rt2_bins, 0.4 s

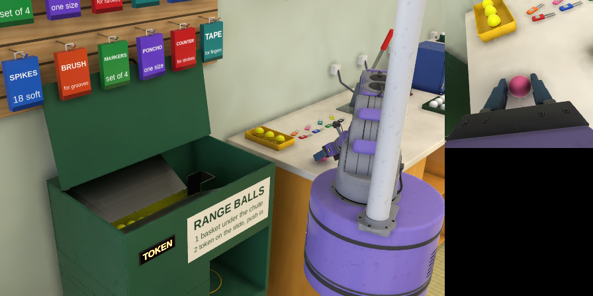R 339 -674 924, 66 -37 -66, -50 -87 -1, 49. Base. Camera -182 1231 1850, 42 -81 -42, -89 -46 1

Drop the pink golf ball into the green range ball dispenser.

0 128 128 128 128 128 128 179 128 128 128
